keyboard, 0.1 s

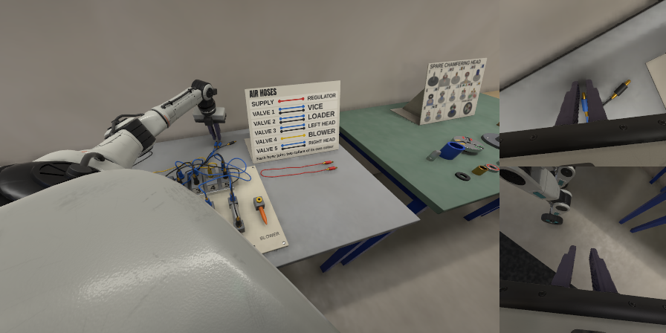R 468 315 -266, -24 94 24, 71 0 71, 27. L -163 481 687, 4 96 26, 100 -2 -8, 14. Base. Head 45 45. Camera 510, 0 71 71, 100 0 0

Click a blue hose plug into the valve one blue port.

L> f4 s2
